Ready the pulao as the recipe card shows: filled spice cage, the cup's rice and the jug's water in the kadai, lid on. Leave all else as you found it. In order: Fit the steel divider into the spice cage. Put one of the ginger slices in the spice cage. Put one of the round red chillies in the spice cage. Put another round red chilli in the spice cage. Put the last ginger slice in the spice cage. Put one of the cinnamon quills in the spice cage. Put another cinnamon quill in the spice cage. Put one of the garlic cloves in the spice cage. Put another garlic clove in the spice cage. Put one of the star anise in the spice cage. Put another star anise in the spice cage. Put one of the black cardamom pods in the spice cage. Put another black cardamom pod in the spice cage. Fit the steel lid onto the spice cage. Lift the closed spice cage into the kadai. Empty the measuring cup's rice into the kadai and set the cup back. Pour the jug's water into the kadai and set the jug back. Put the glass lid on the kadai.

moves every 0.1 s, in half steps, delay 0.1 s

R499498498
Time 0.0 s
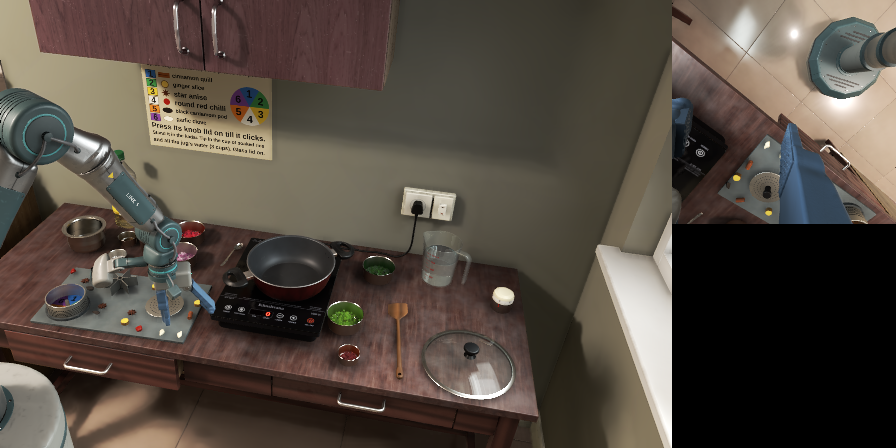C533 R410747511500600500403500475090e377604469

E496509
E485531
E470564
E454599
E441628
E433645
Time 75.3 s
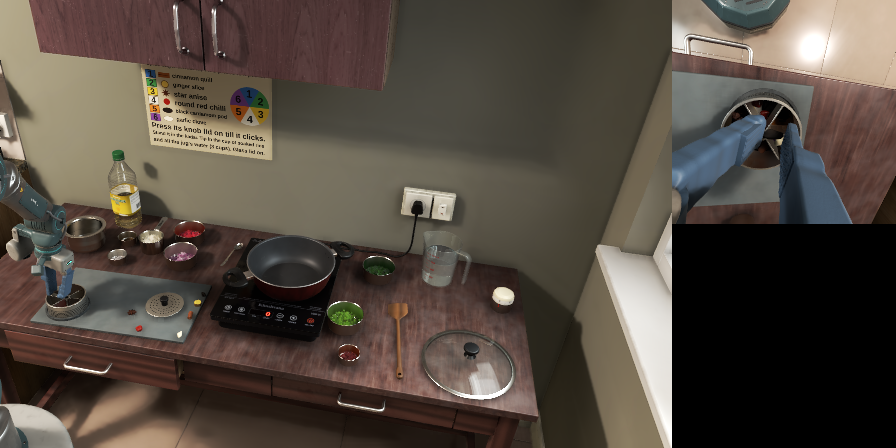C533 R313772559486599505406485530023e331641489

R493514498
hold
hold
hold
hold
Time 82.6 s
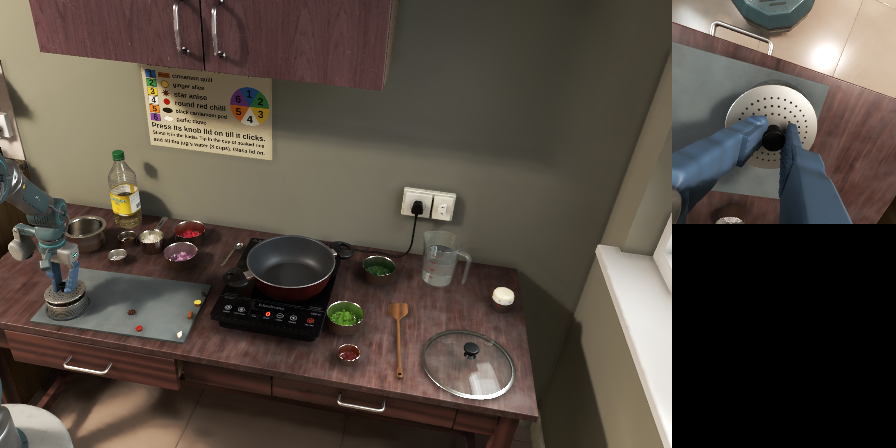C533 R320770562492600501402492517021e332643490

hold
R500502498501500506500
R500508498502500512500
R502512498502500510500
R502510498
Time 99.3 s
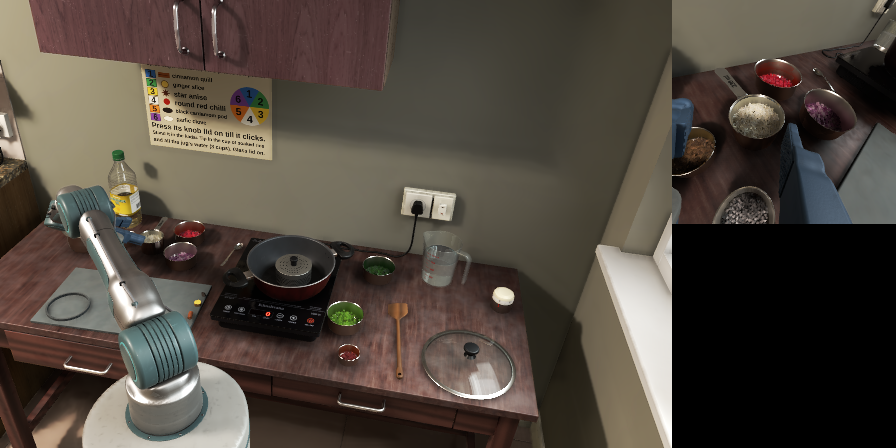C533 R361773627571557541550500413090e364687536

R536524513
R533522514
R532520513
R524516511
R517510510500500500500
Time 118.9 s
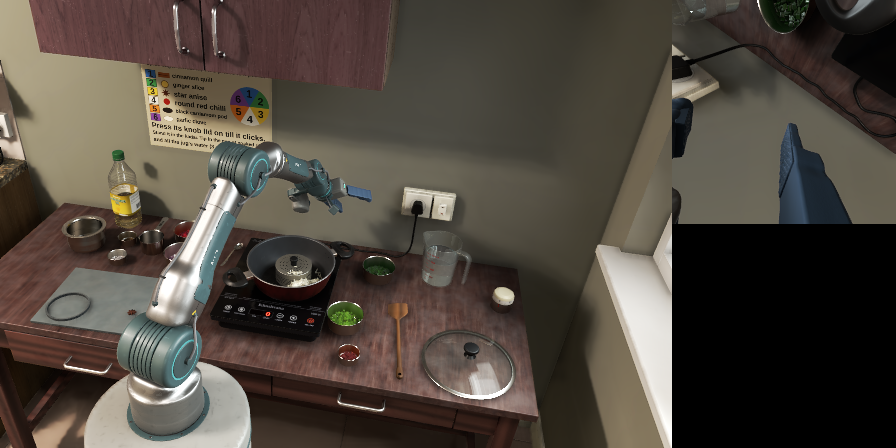C533 R524739639541568561409537520090e458650524

R672460445558528507500
R675458421554532504500
R668460398548534502500
R652462386542534501500
R629470383538532500500
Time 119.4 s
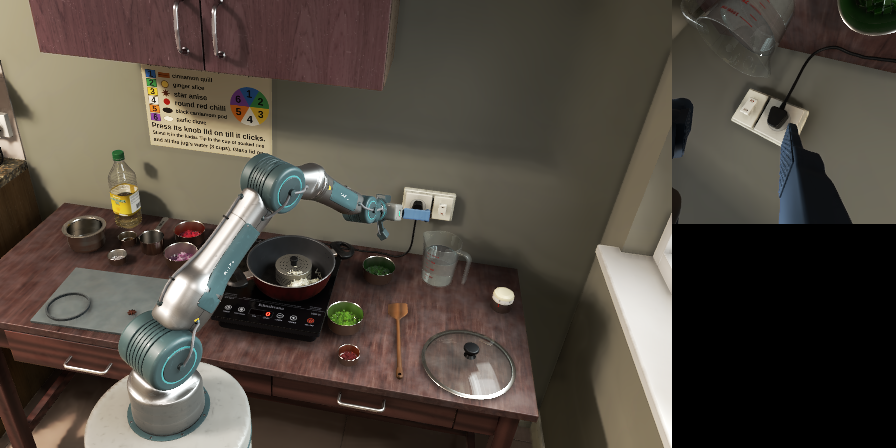C533 R567730618557540572419515557090e475652513

R609474388533530500500
R588480395528526500500
R570482409523522501500
R552486425518518502500
R536488445513514499500
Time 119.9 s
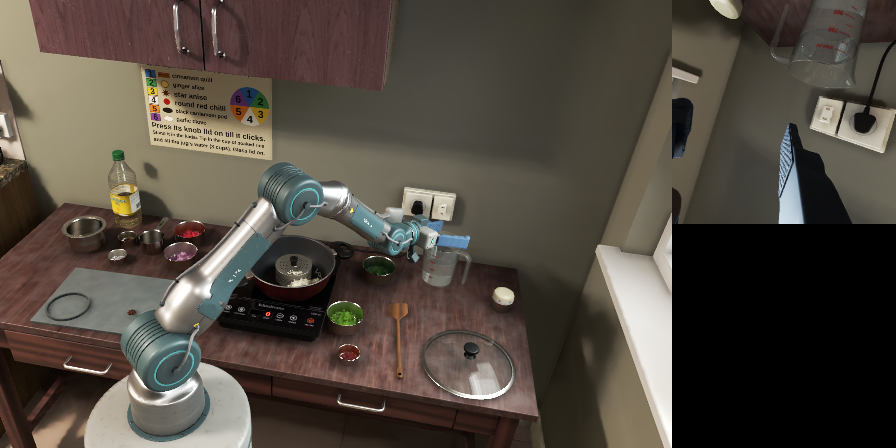C533 R588725595571525566432499573090e482652506

R522492464508508499500
R510496483
hold
R497496498
hold
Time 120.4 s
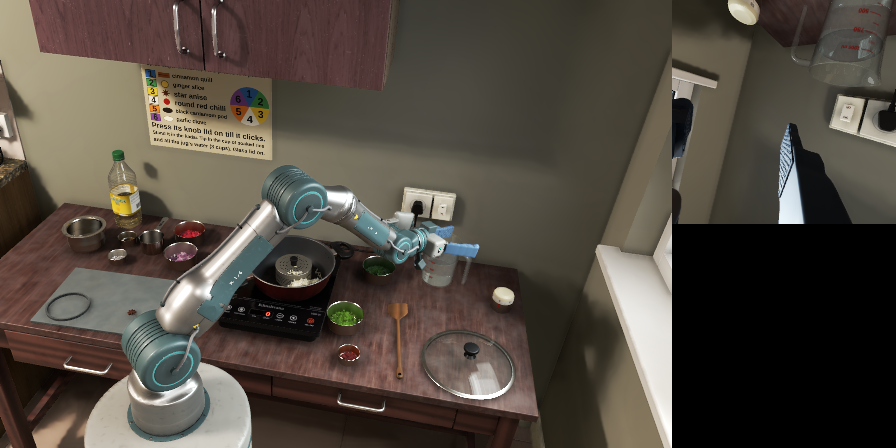C533 R592725589574522564436496576090e484652503

hold
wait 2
R497496498
R494496499
hold
hold
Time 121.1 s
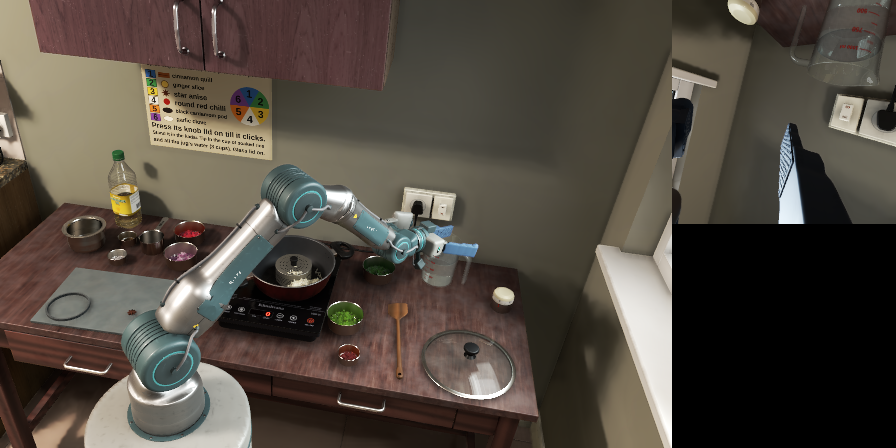C533 R592724589574522564436496576090e484651503

hold
R504520498501502498460
R509548501501502498460
R514586508501500498460
R516606512501500498460
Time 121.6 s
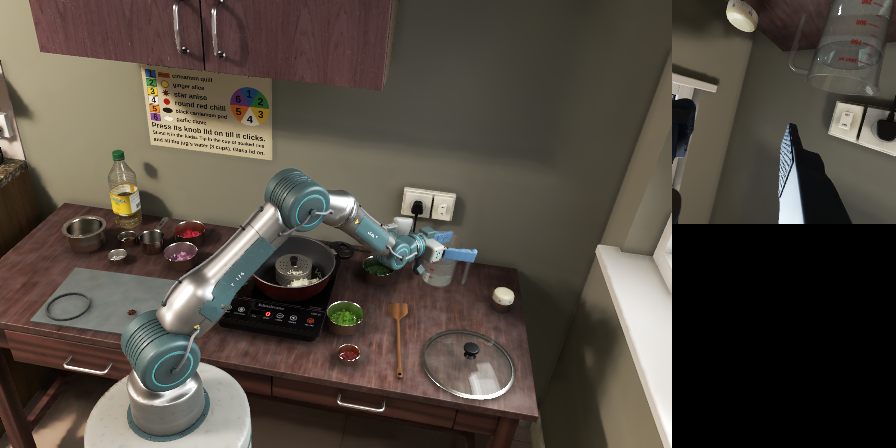C533 R593731590575521563436496577081e486655505

R516622512500500500467
R516616512
R514592508
R509566505
R503532502
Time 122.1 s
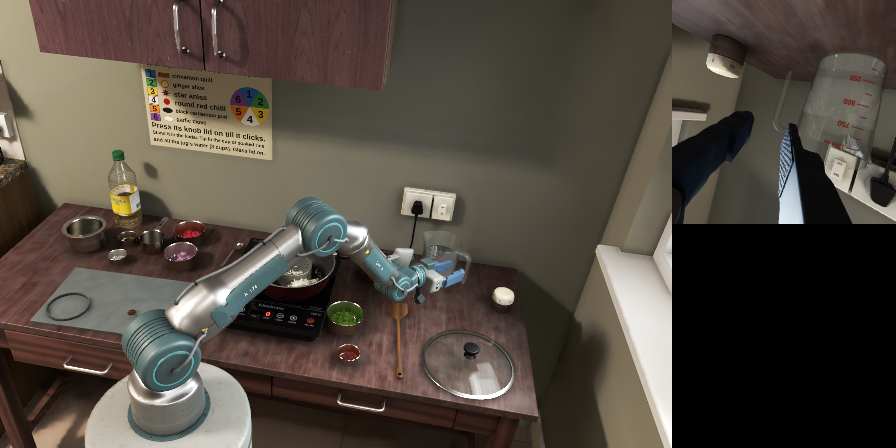C533 R597759593575521563436496577036e496675512

hold
hold
hold
E500498
E500482
E500453
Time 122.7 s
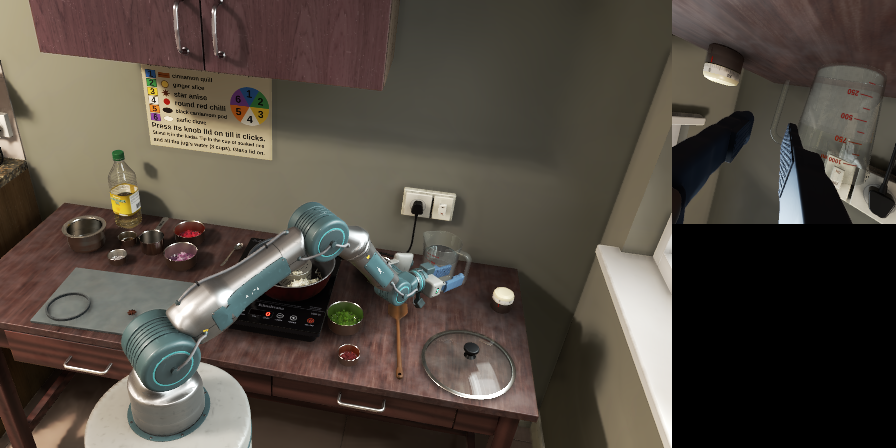C533 R598762594575521563436496577036e497679513

E500417
E500387
E500371
E500373
E500392
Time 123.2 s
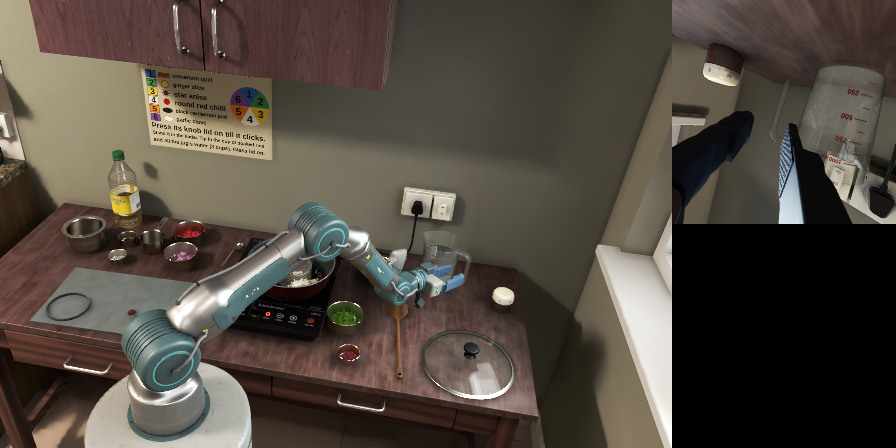C533 R598762594575521563436496577036e497679513

E500426
hold
hold
hold
hold
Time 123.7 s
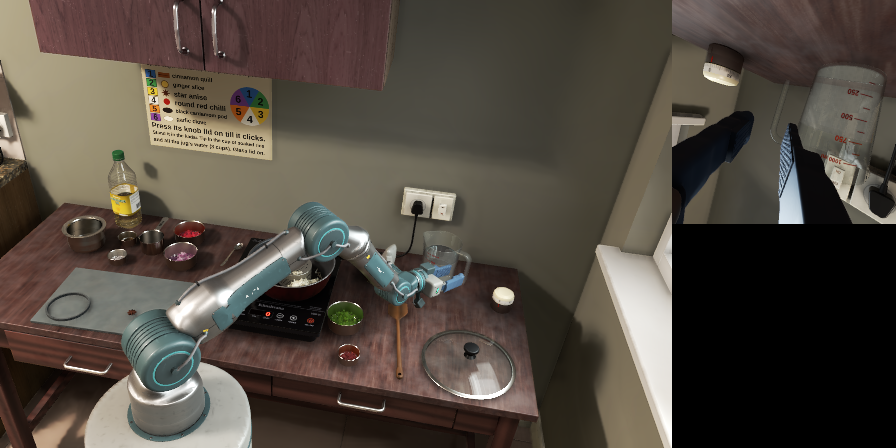C533 R598762594575521563436496577036e497679513

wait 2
R509496505502498501500
R519496514502496501500
R536498526500494500500
R545500533500494500500
R545502534500494500500
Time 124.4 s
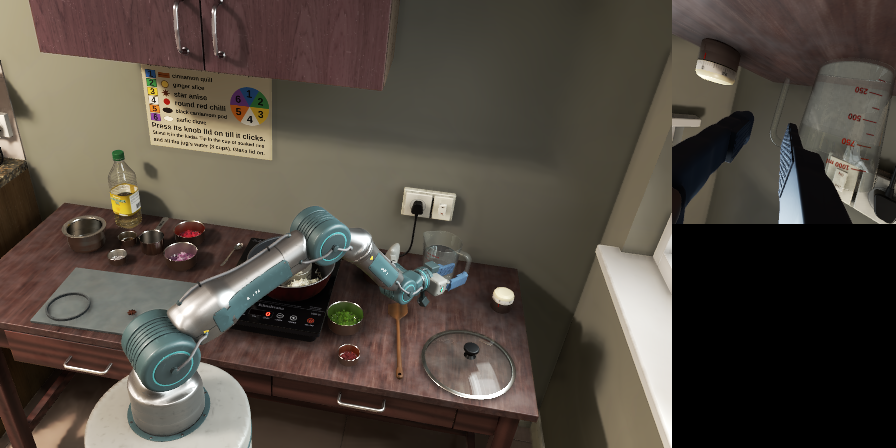C533 R602762597573521565434496575036e499683513

R538502530
R531502526
R527504525
R525504523
R523504520
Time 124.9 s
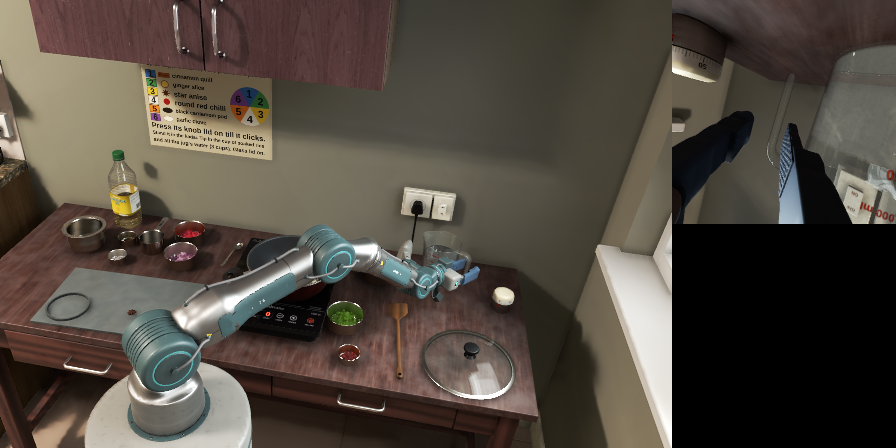C533 R612764605571521567432495573036e502696515

R517502511
R510498499
R506494494
R503496492
R502498494
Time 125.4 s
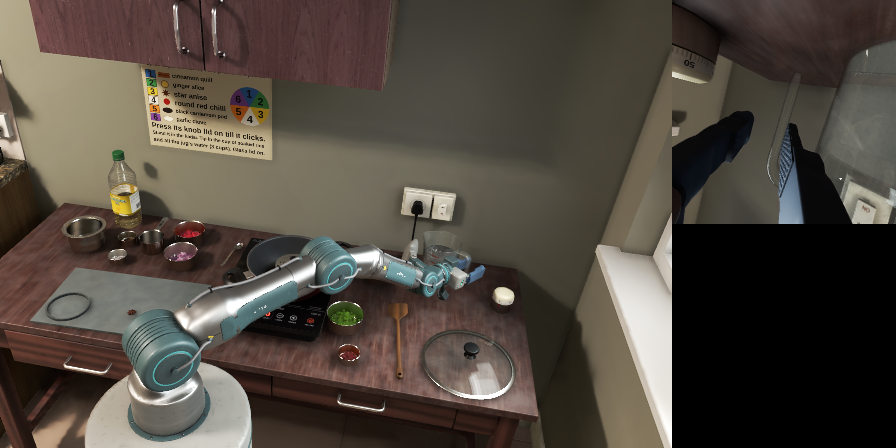C533 R616765608571521567432495573036e503704516

hold
hold
R501496496500500500464
hold
hold
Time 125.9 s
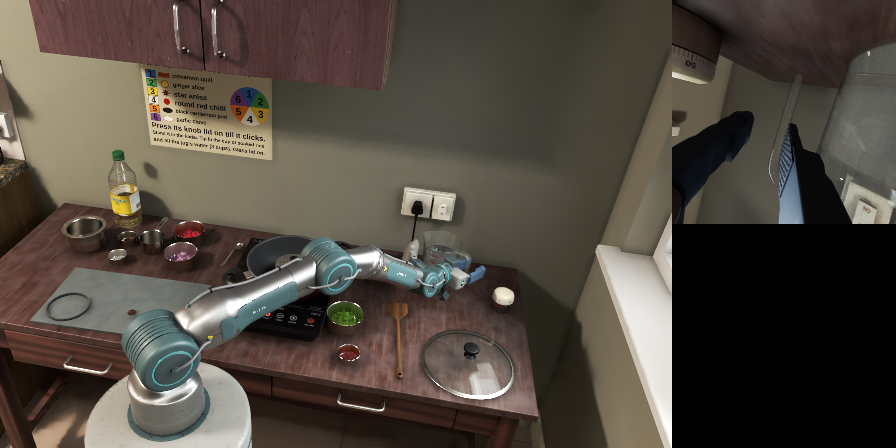C533 R617765608571521567432496573025e503704516

hold
hold
hold
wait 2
R499492494
R499484494
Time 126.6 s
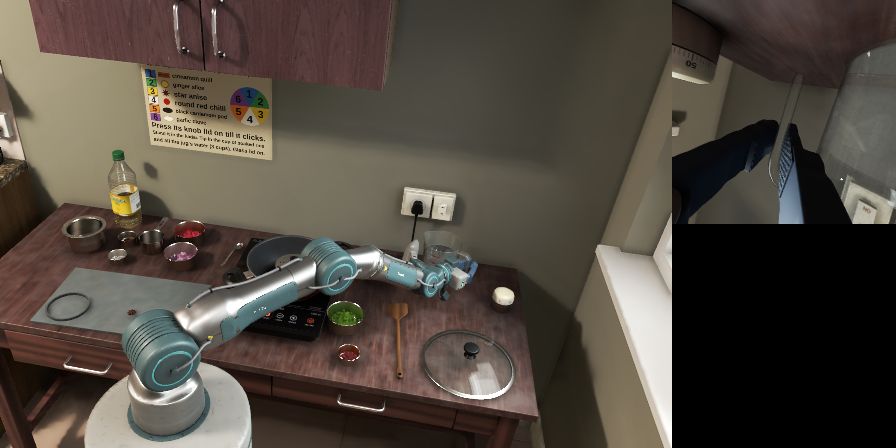C533 R617765608571521567432496573008e504704516

R498468496
R500446497
R497418498
R495400496
R495396496
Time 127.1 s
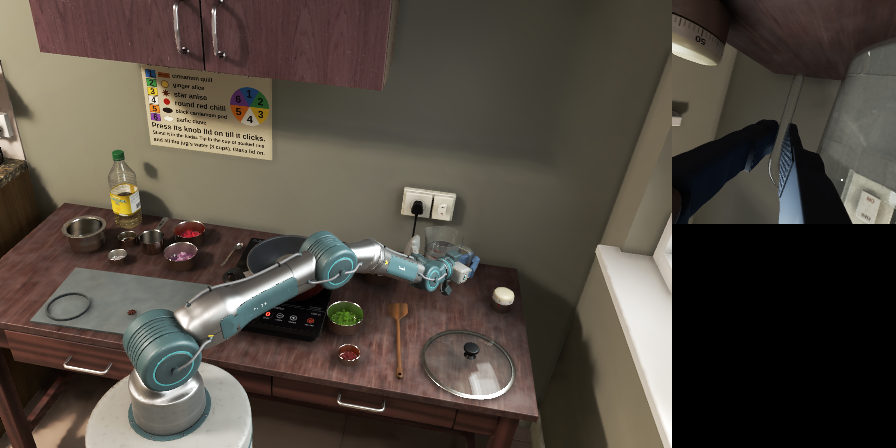C533 R617757608571521567432498573008e503698515

R497396497
R498400499
R497398497
R489398494
R481400489505496504500
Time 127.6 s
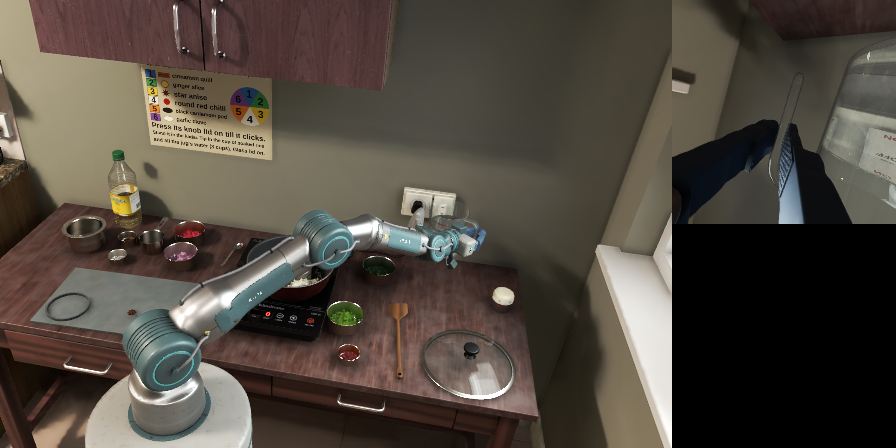C533 R617733608571521567432498573008e499683512

R463406482505488504500
R449420473505482504500
R438446471505480504500
R435474473502480504500
R434492476502478504500
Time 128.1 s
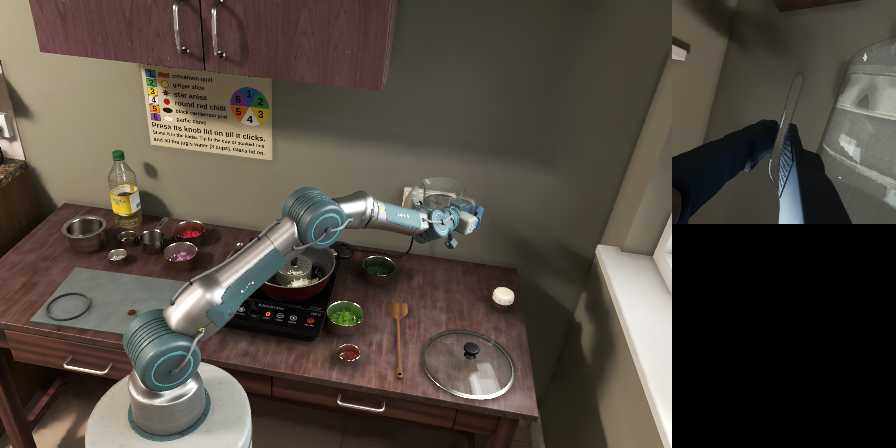C533 R606712603562521576423497563008e492661503

R436496476503478503500
R434498475504478505500
R432498475504478505500
R429498475501478504500
R428498475501478504500
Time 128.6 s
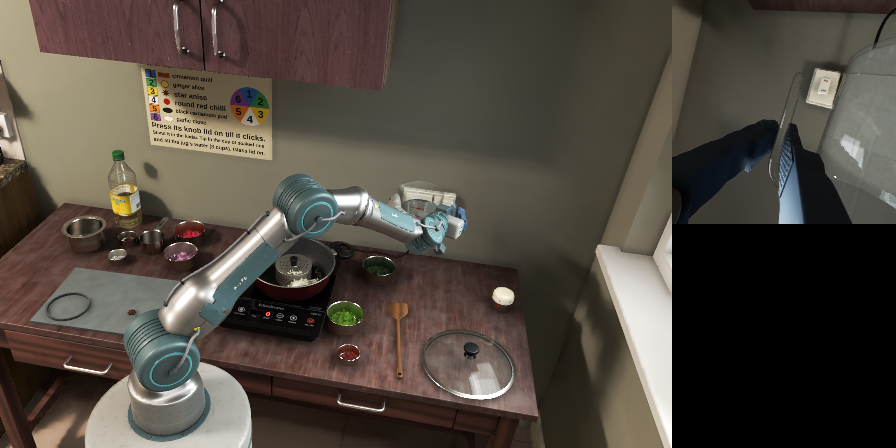C533 R590712597546520587412497547008e488652497

R427496478502478503500
R427498476503478505500
R426498477501478506500
R424498476500478504500
R422498477502478504500
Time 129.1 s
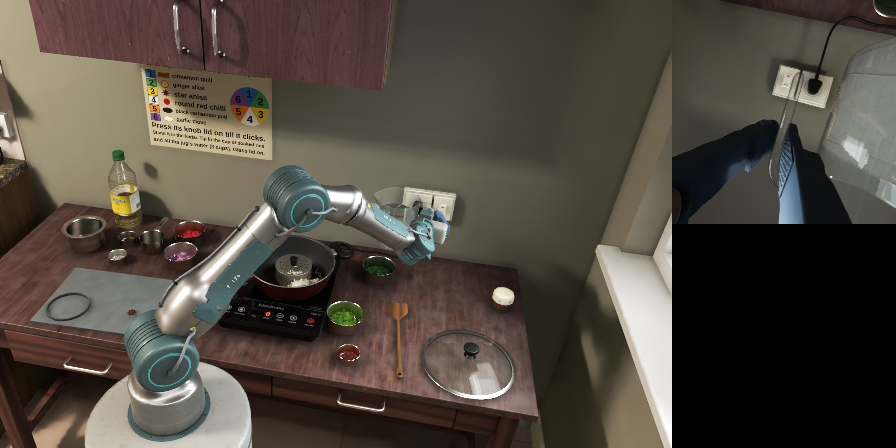C533 R574712592530521593405497531008e485646492

R421498477501478504500
R421502477501478504500
R421504478500478500500
R424512478501478494500
R431518479500478488500
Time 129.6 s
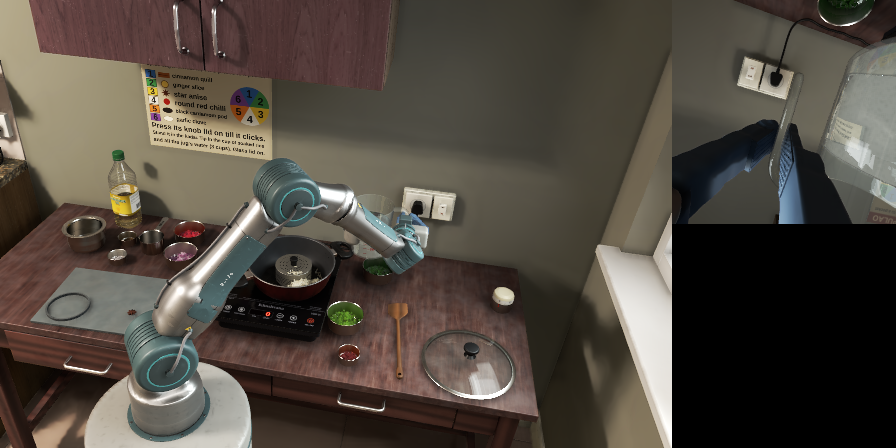C533 R553713586511520597401500511008e480640487

R451522484501484486500
R471522491501490486500
R487522494502496486500
R496522495501498487500
R500520497500500487500
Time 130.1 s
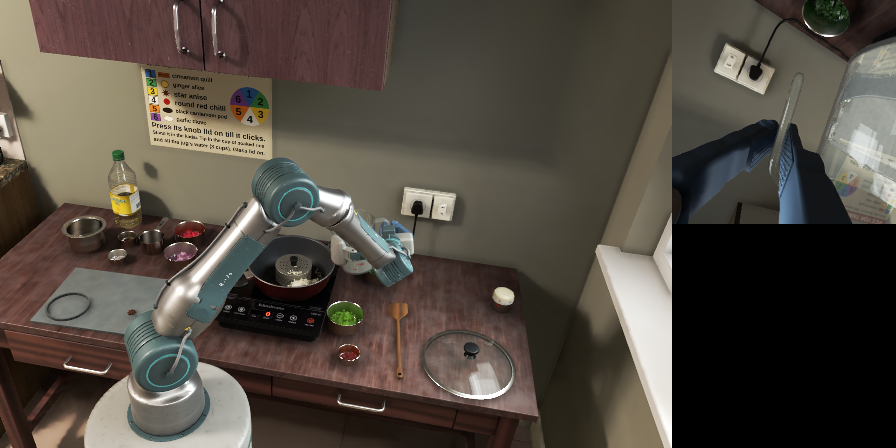C533 R544718583504518598401516501008e481641488

R499520499499500487500
R496520498500500487500
R495518496501500487500
R497512495501500490500
R497506495499498494500
